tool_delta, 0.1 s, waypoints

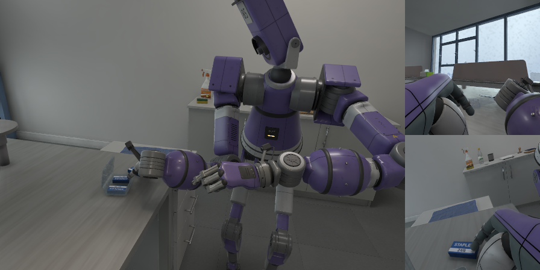R -210 431 769, -66 67 35, 47 0 88, 26, tips 16 18 124, 15 75 125, 6 44 74, -10 40 66. L 17 336 555, -76 60 25, 62 53 58, 25, tips 15 -19 125, 15 -75 125, 6 -43 74, -10 -40 66. Camera 459, 2 34 94, 100 -5 0

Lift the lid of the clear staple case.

R499501500501500499499t499500500i500500500m500499499r500500500 L500500501500500500499t500500500i500500500m500500499r500501500
